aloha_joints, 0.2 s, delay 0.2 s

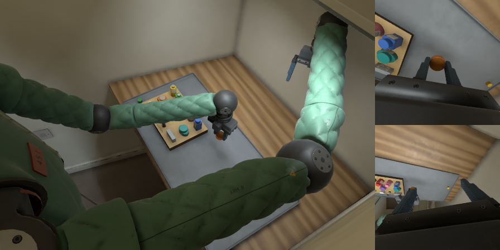R joints 73 15 -66 53 67 -110 13, 974 -127 367, -24 -12 -96, 35 -93 3, 110. L joints 26 10 -39 93 24 -106 51, 717 3 122, 0 -1 -100, 17 -98 1, 37. Torso joints 939. Camera 233 -410 1085, 34 46 -82, 79 -61 -1
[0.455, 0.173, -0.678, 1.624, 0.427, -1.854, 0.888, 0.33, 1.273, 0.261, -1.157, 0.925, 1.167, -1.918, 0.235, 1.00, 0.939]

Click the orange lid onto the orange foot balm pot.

[0.398, 0.311, -0.589, 1.740, 0.494, -1.877, 0.822, 0.24, 1.273, 0.260, -1.158, 0.924, 1.167, -1.918, 0.234, 1.00, 0.939]
